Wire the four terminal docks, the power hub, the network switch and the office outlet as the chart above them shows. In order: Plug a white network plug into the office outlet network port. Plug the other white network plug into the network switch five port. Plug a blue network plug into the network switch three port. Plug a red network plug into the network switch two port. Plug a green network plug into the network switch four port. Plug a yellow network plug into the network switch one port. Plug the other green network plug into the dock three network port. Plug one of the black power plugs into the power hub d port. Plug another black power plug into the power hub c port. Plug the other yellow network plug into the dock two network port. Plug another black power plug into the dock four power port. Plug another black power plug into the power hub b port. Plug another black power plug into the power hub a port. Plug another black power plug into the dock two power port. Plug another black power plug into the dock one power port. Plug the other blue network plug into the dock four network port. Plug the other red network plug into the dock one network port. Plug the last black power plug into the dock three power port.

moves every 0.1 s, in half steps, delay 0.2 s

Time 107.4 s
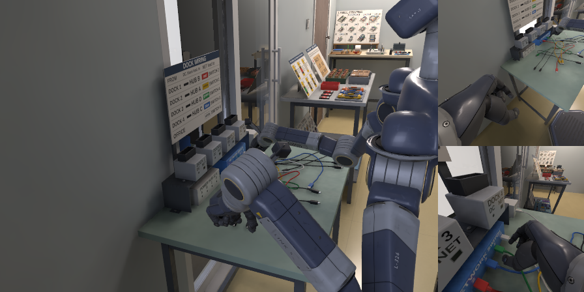C522 R531663620448580528539493592016t515525625i515568625m506543574r490540566l479539560e613634540 L509611405529593524563500423014t515474624i516432626m506457574r490459566l479461559e552619337

R529486422498442500500e573528466
R523494424498438500500e569516474
R521494424498438500500e560510477
R519496423498438500500e550504482
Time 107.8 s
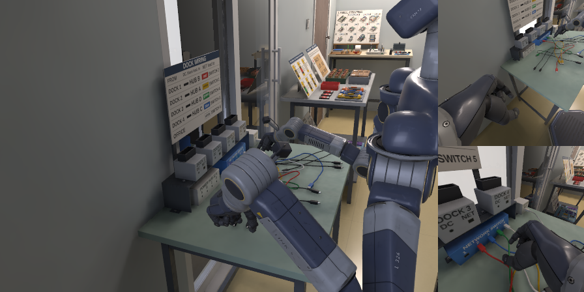C522 R539658603442581506501494600015t515526625i515568625m506543574r490540566l479539560e630643532 L509611405529593524563500423014t515474624i516432626m506457574r490459566l479461559e552619337

R519498421496438500500e543498490
R519498421496438500500e538494497
R519498423498438500500e530492503
R519498423498440500500e521490508
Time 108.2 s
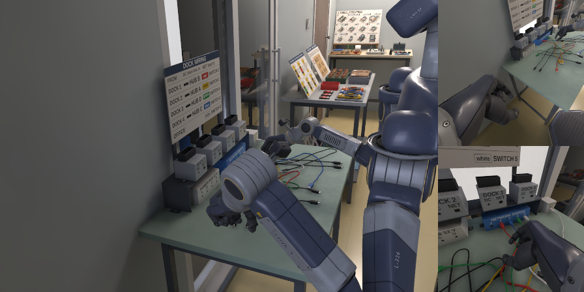C522 R543658584446581478457496590015t515526625i515568625m506543574r490540566l479539560e641644528 L509611405529593524563500423014t515474624i516432626m506457574r490459566l479461559e552619337

R519500423498440498500
R517502421498438498500
R517502421498438498500
R517502421498438498500
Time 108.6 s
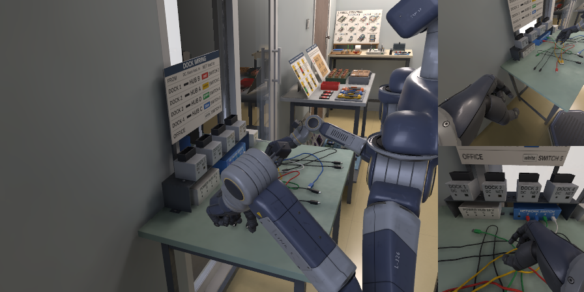C522 R547658566462582457422497562015t515526625i515568625m506543574r490540566l479539560e646643528 L509611405529593524563500423014t515474624i516432626m506457574r490459566l479461559e552619337

R517506421498440498500
R515512421498440498500e492486521
R515518421500444498500e488488519
R514530431500454498500e487500507
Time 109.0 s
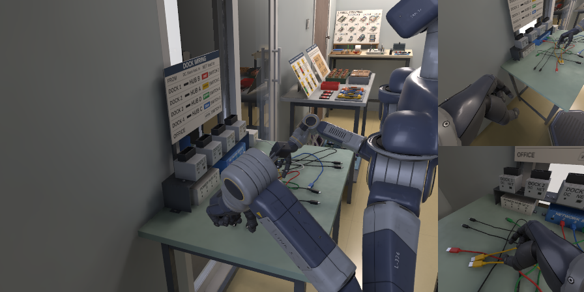C522 R552659548487582444402499521015t515526625i515568625m506543574r490540566l479539560e646641531 L509611405529593524563500423014t515474624i516432626m506457574r490459566l479461559e552619337

R511542445500468498500e488508495
R507540467500482500500
R503530484
R503516494
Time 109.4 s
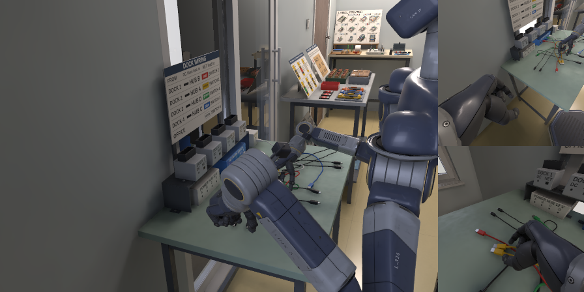C522 R555666535506582443400500490015t515526625i515568625m506543574r490540566l479539560e644640532 L509611405529593524563500423014t515474624i516432626m506457574r490459566l479461559e552619337

R502506498
hold
hold
R501498488501500490500
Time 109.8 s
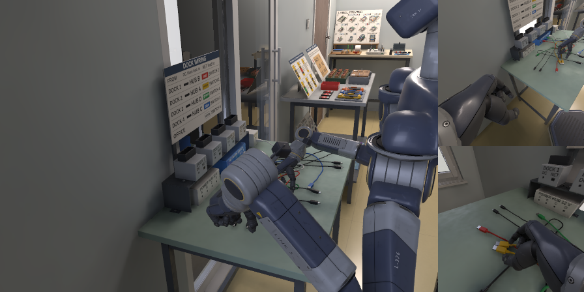C522 R555670533506582443401500489015t515526625i515568625m506543574r490540566l479539560e644642530 L509611405529593524563500423014t515474624i516432626m506457574r490459566l479461559e552619337

R500498474502500480500
R498500460503502468500
R499500450504502460500
R499502448504500458500
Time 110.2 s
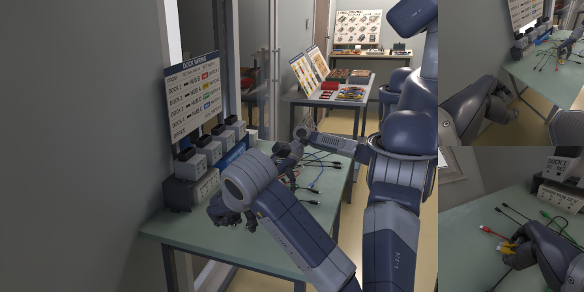C522 R555669530515581444401510489015t515526625i515568625m506543574r490540566l479539560e643641532 L509611405529593524563500423014t515474624i516432626m506457574r490459566l479461559e552619337

R500506454503500464500
R501514470502500478500e478488518
R501522490501500490500
R501516508
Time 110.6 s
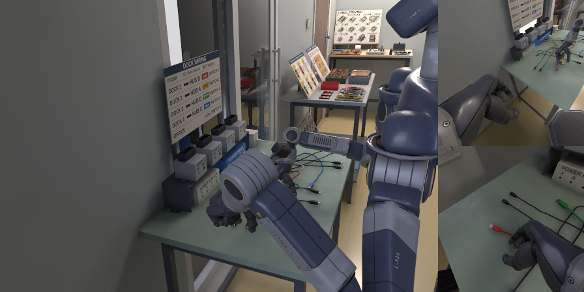C522 R556671519537576446408538491015t515526625i515568625m506543574r490540566l479539560e636638538 L509611405529593524563500423014t515474624i516432626m506457574r490459566l479461559e552619337

R500508522
R497502530
R497500530
R497500530
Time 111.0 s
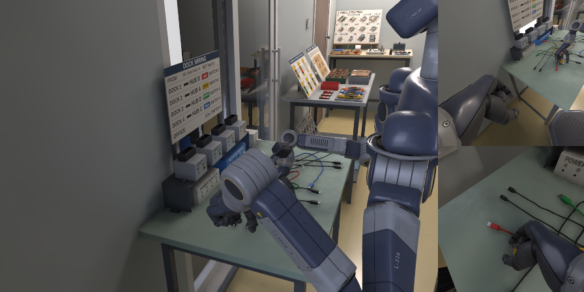C522 R555674522539575446409541491015t515526625i515568625m506543574r490540566l479539560e635637539 L509611405529593524563500423014t515474624i516432626m506457574r490459566l479461559e552619337

R495498528
R496490522
R499482516502500502500
R503480510503500514500
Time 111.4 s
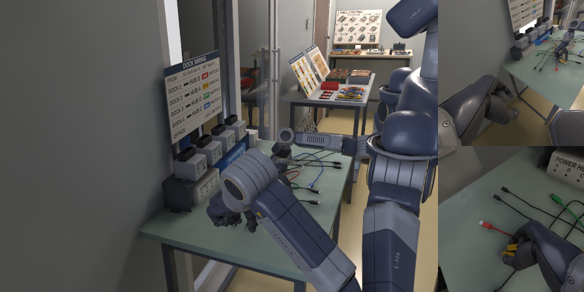C522 R554673528539575446409541491015t515526625i515568625m506543574r490540566l479539560e633635542 L509611405529593524563500423014t515474624i516432626m506457574r490459566l479461559e552619337

R507482507503500530500
R509488509506500543500
R509492511508498549500e551534448
R507496509504498541500
